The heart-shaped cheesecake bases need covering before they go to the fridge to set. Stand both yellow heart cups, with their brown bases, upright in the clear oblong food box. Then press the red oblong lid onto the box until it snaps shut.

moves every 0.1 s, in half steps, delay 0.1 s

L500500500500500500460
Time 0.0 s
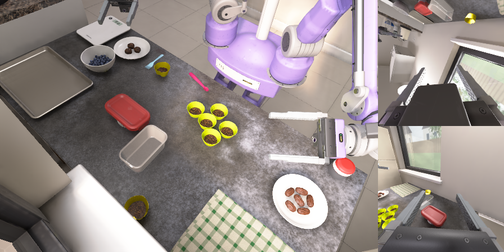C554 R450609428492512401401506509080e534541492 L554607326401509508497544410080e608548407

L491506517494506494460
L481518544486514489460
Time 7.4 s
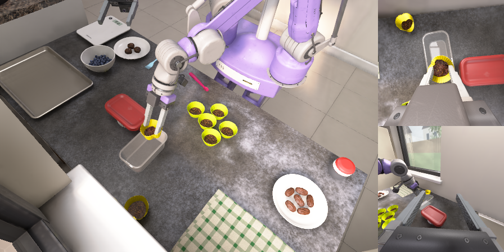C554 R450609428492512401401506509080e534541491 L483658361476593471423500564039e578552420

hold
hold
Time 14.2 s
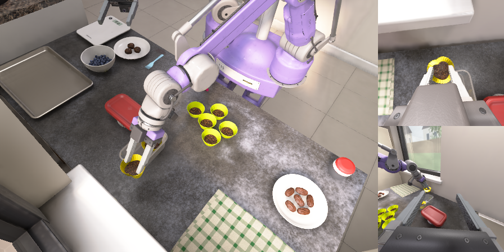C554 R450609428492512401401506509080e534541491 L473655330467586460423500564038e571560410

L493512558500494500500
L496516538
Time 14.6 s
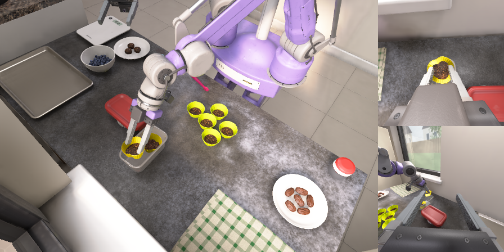C554 R450609428492512401401506509080e534541491 L472657344469586459420500561038e571557415

hold
hold
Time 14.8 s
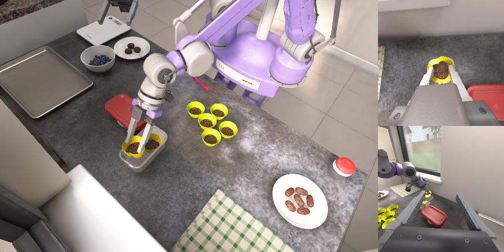C554 R450609428492512401401506509080e534541492 L472657345469586459420500561038e571557415

hold
hold
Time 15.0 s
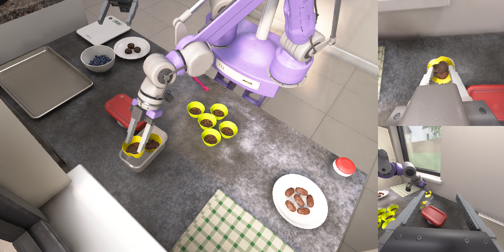C554 R450609428492512401401506509080e534541492 L472657345469586459421500561038e571558415

hold
hold
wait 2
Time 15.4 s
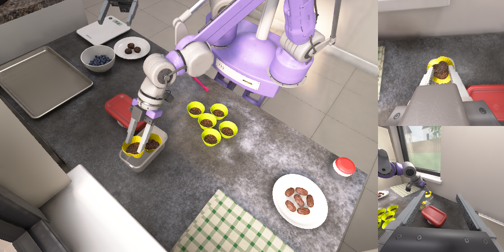C554 R450609428492512401401506509080e534541491 L472657345469586459421500561039e571558415

hold
hold
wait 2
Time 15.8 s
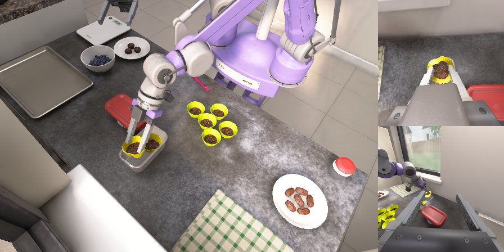C554 R450609428492512401401506509080e534541491 L472657345469586459421500561039e571558415

hold
hold
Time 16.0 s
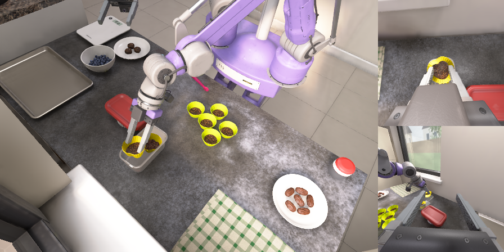C554 R450609428492512401401506509080e534541491 L472657345469586459421500561039e571558415

hold
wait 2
L499518501500498500500
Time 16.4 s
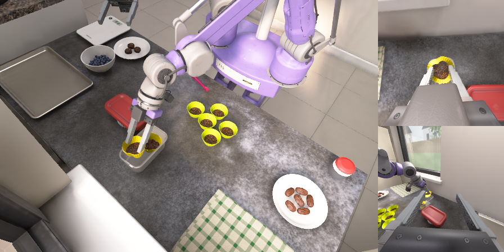C554 R450609428492512401401506509080e534541491 L472657345469586459421500561039e571558415

L497538500
L497550500
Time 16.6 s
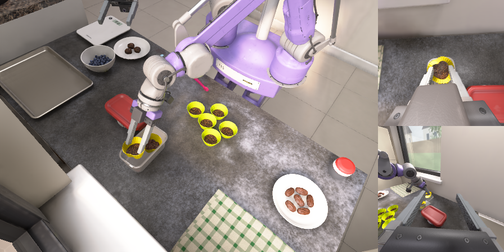C554 R450609428492512401401506509080e534541491 L471660345469586459420500560039e570558415

L500552500
L500546500
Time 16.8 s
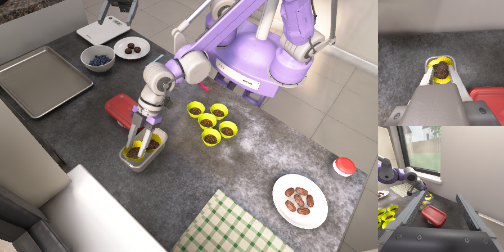C554 R450609428492512401401506509080e534541492 L471666345469586459420500560039e568560413

L500538500
L501530501
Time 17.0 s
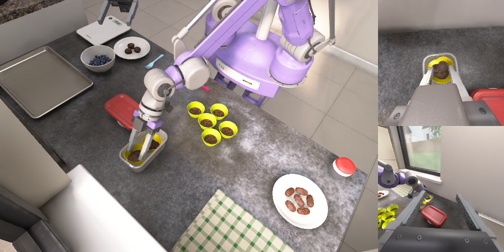C554 R450609428492512401401506509080e534541491 L471671345469586459420500560039e566563412

L501522501
L500512500
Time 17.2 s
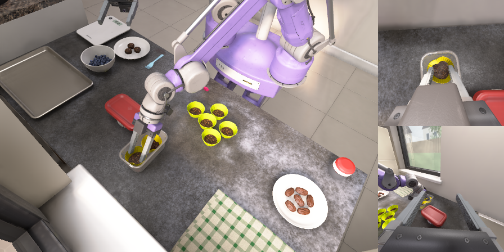C554 R450609428492512401401506509080e534541491 L471674345469586459420500560039e564564411

hold
hold
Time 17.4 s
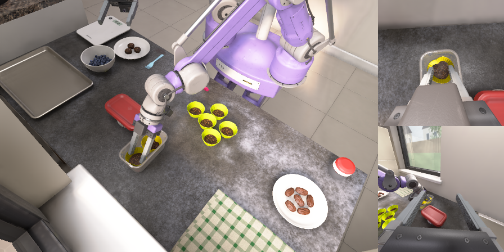C554 R450609428492512401401506509080e534541492 L471675345469586459420500560039e564565411

L500500500501500499490
L500500500501500499490
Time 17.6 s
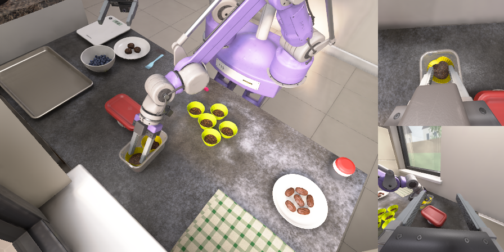C554 R450609428492512401401506509080e534541492 L471675345469586459420500560039e564565411

L500500500500500500490
L500500500500500500493
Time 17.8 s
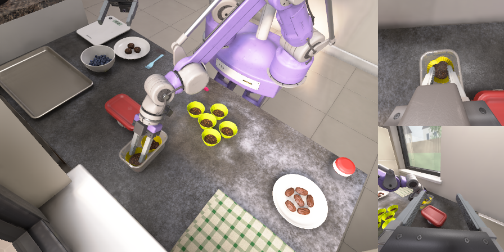C554 R450609428492512401401506509080e534541491 L471675345470586459420500560029e564565411

hold
hold
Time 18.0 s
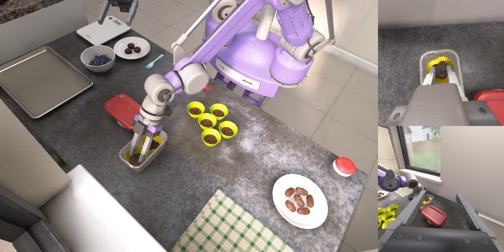C554 R450609428492512401401506509080e534541492 L471675345470586459420500560029e564565411

hold
hold
hold
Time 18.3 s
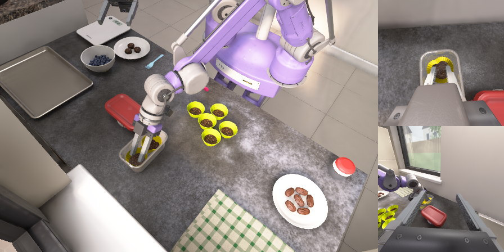C554 R450609428492512401401506509080e534541491 L471675345470586459420500560025e564565411

L501486501
L503470506499500501500
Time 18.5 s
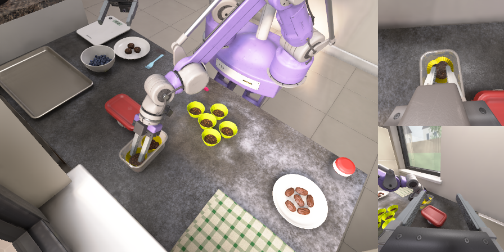C554 R450609428492512401401506509080e534541491 L471675345470586459420500560025e564565411

L506456517499502501500
L507450527497506500513
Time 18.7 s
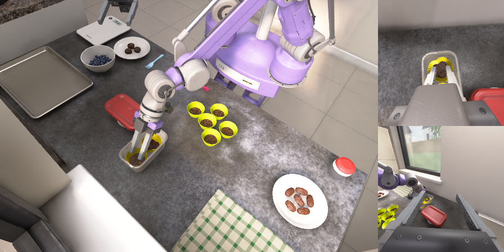C554 R450609428492512401401506509080e534541491 L472670346469586459420500560025e565563412

L505454540490512499500
L502464551482522496500
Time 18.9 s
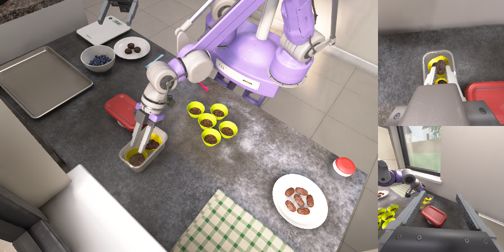C554 R450609428492512401401506509080e534541492 L473665349468585458422502563025e568559415

L500476559475532494500
L498486561469540494500
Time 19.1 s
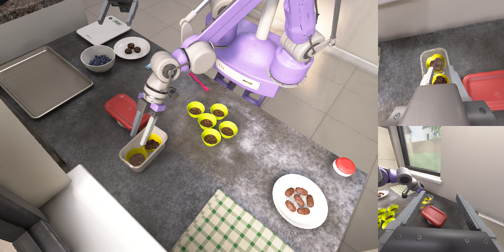C554 R450609428492512401401506509080e534541492 L473661356465582455429509570038e571556418

L497492562466544494500
L495494561465546493500
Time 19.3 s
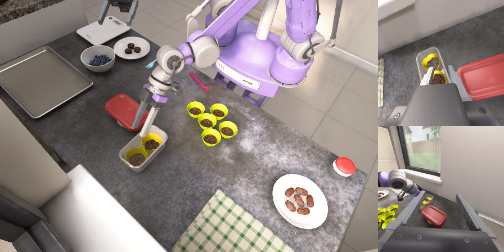C554 R450609428492512401401506509080e534541491 L472660362460577451441519579038e573554421

L494496562465546493500
L493498564465546493500
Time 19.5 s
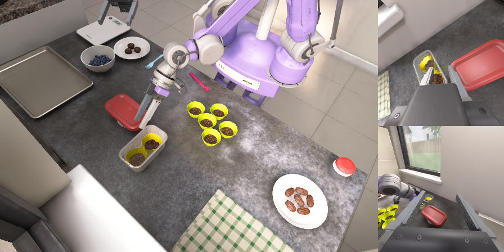C554 R450609428492512401401506509080e534541492 L472659369453571448457532584038e575552424

L493500564465546493500
L494502562465546493500
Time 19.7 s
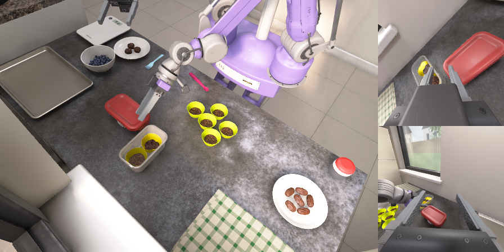C554 R450609428492512401401506509080e534541491 L471659377445565448473545585038e575551426

L493502564465546493500
L491504565465546493500
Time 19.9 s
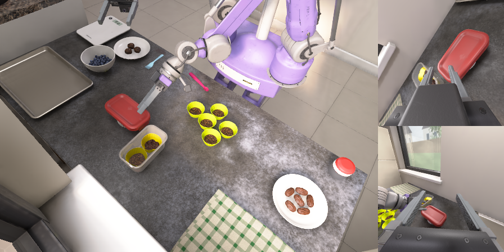C554 R450609428492512401401506509080e534541492 L470659384438560450489557581038e574551427

L491506565466546491500
L491508565468544493500
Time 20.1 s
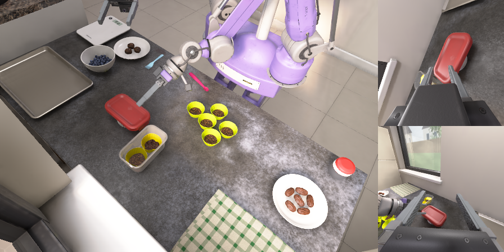C554 R450609428492512401401506509080e534541492 L469660391431555453505568573038e573552428

L488514562468544493500
L485518556469542494500
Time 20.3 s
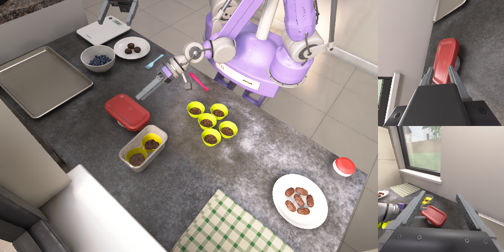C554 R450609428492512401401506509080e534541492 L468661398425552459518576562038e571553429

L486520542475534494500
L487518530482526496500
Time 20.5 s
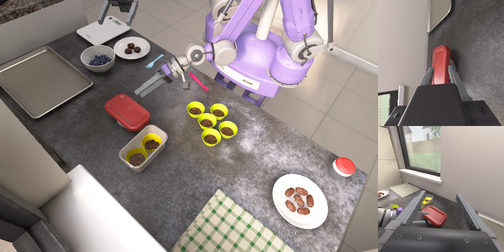C554 R450609428492512401401506509080e534541491 L467663404420549464528582549038e568555429

L493512516490514499500
L497504503
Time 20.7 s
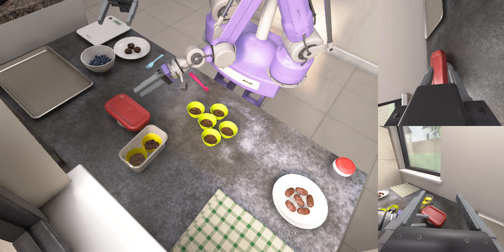C554 R450609428492512401401506509080e534541491 L466665406418548468533585541038e566556429

L499500501
hold
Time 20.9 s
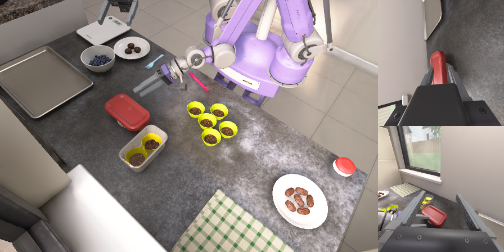C554 R450609428492512401401506509080e534541492 L465665407418547468533585541038e565557428

hold
hold
L490508496
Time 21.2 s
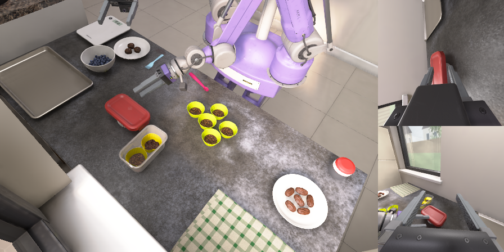C554 R450609428492512401401506509080e534541492 L465665407418548468533585541038e565557429

L480518491499502499500
L476522490
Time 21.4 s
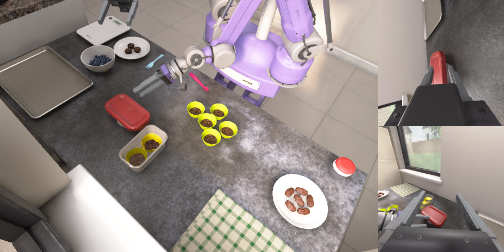C554 R450609428492512401401506509080e534541492 L465666406418548468533585541038e564558428

L475520489
L477516491
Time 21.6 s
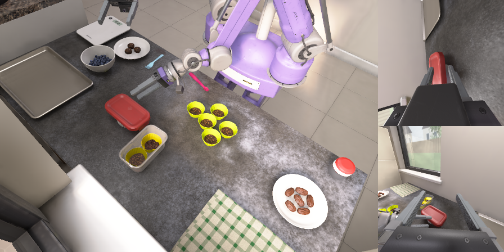C554 R450609428492512401401506509080e534541492 L462668405418548469534585540038e561560428

L483510494
L492506497
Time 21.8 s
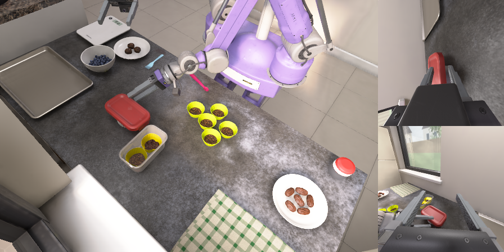C554 R450609428492512401401506509080e534541492 L459670404418548469534585540038e559562427

L499502499
hold
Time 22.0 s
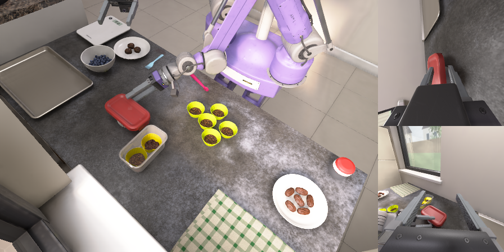C554 R450609428492512401401506509080e534541492 L458671404418548469534585540038e558563427

L500500500501500499462
L500500500
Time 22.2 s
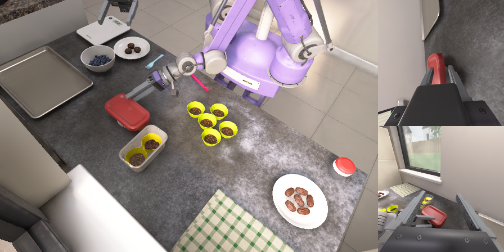C554 R450609428492512401401506509080e534541492 L458671404418548469534585540038e558563427

hold
hold
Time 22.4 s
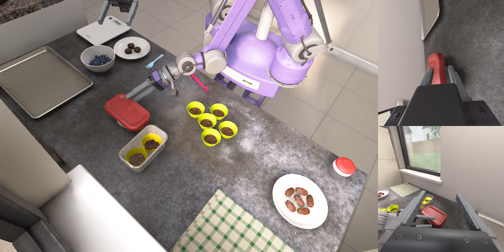C554 R450609428492512401401506509080e534541491 L458671404418549469535585540032e559563427

hold
hold
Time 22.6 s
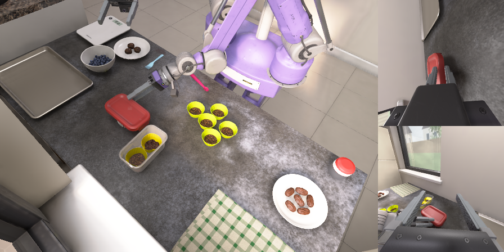C554 R450609428492512401401506509080e534541491 L458671404418549469535585540019e559562427

hold
hold
L500488500
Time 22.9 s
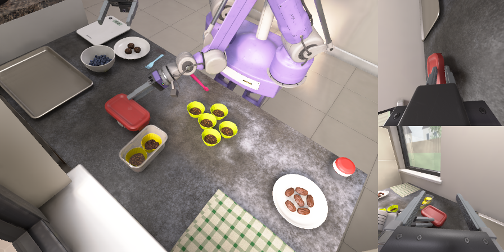C554 R450609428492512401401506509080e534541491 L458671404418549469535585540019e559562427

L500476497500498500500
L501466487500494500500
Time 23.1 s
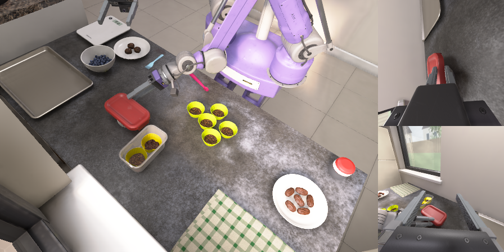C554 R450609428492512401401506509080e534541491 L458669404418549469535584541019e559562427

L502460476500488500500
L502460462501476499500
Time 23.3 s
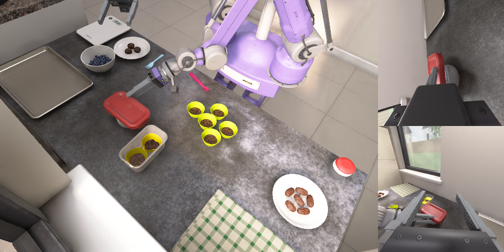C554 R450609428492512401401506509080e534541492 L458665402419549467534584542019e562559427

L502464451503462497500
L503470441504450496500
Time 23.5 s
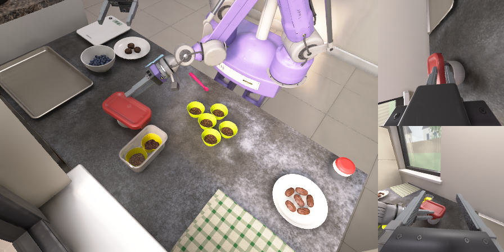C554 R450609428492512401401506509080e534541492 L459661397424550459530583546019e566556428

L506476435504444496500
L509480432504442496500
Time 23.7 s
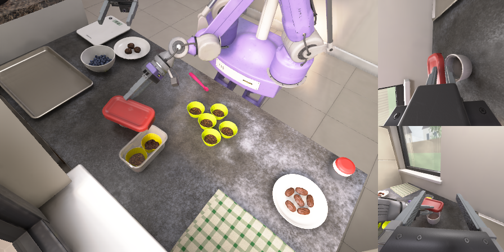C554 R450609428492512401401506509080e534541492 L459658390435553446522582553019e567555429

L509482432506442497500
L509486435506442497500
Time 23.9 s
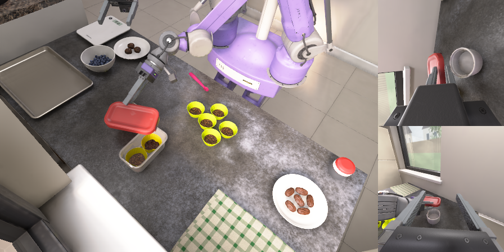C554 R450609428492512401401506509080e534541491 L460655383449555434510580559019e566556430

L509490435506442497500
L509492438507442499500
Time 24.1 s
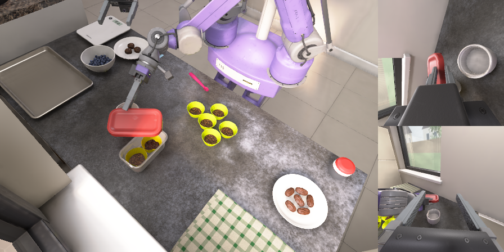C554 R450609428492512401401506509080e534541492 L461654376465557426498579562019e563558430

L509494438508442500500
L509496438508442500500
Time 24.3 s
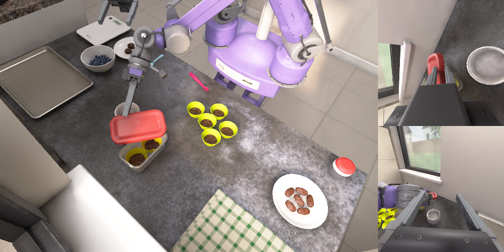C554 R450609428492512401401506509080e534541492 L462653369482560422484577562019e559561429

L510498439507442501500
L509504443507444501500
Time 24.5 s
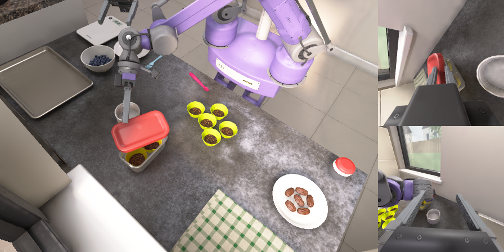C554 R450609428492512401401506509080e534541492 L463653362500562422470575559019e554566427

L507510448506450503500
L506512458504460501500
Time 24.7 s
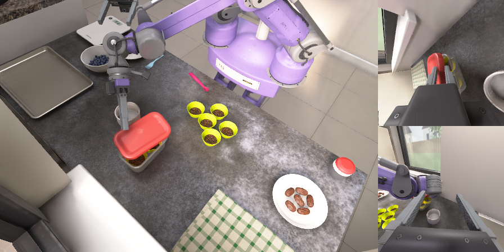C554 R450609428492512401401506509080e534541492 L464653356516564425457573554019e549573424

L504512470503470500500
L503508486501484501500
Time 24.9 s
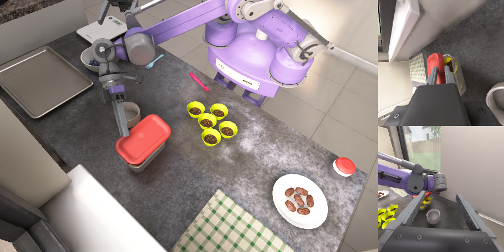C554 R450609428492512401401506509080e534541492 L465655351526566429450572548018e545581421

hold
L500500500500500500500
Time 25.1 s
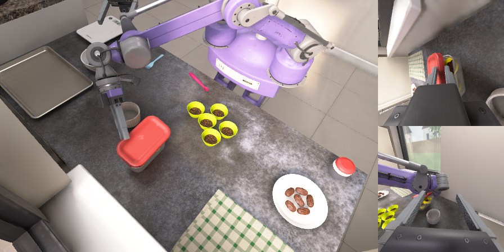C554 R450609428492512401401506509080e534541492 L465655350529566431447571546018e543585420

hold
hold
